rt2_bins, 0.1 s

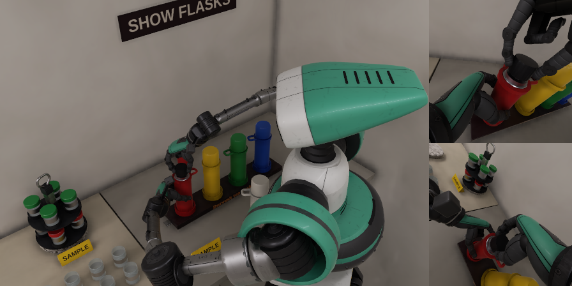R 466 -172 212, 0 1 -100, 100 4 0, 32, tips 7 21 124, 24 66 125, 7 71 125, -10 43 56, -22 42 51. L 465 -174 105, -42 -71 -57, -86 51 0, 52, tips 14 -14 124, 24 -81 126, 7 -82 126, -10 -43 56, -22 -42 51. Base. Camera -81 758 1116, 33 -73 -60, -92 -38 -3

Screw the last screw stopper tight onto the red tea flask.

0 128 128 128 128 128 128 208 129 129 127 128 128 128 128 128 128 128 128 128 128 128 128 128 128 128 128 128 128 156 128 128 128 128 128 128 128 128 128 128 128 128 128 128 128 128 128 128
